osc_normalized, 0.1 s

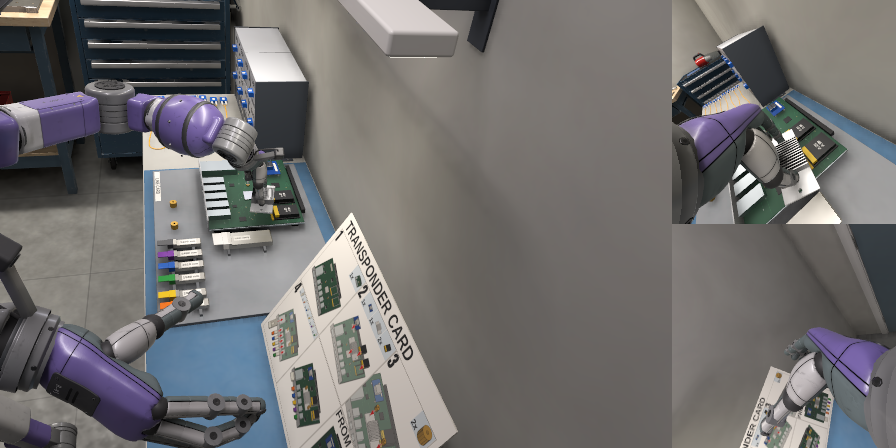R 421 -356 414, 86 43 -26, 35 -89 -30, 96, tips 15 -12 123, 21 106 124, 4 106 125, -13 107 122. L 581 328 100, 17 -5 -98, -25 -97 0, 28, tips 15 -17 124, 15 -76 125, 6 -45 62, -10 -43 56. Base. Camera 397 -669 815, 28 74 -61, 96 -26 11

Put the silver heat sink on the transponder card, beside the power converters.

[0.000, 0.000, 0.000, 0.000, 0.000, 0.000, -1.00, 0.000, 0.000, 0.000, 0.000, 0.000, 0.000, 0.000, 0.000, 0.000, 0.000, 0.000, 0.000, -0.020, 0.124, -0.011, 0.011, 0.000, 0.077, 0.72, 0.000, 0.000, 0.000, 0.000, -0.006, 0.000, 0.000, 0.000, 0.000, 0.000, 0.000, 0.000, 0.000, 0.000, 0.000]
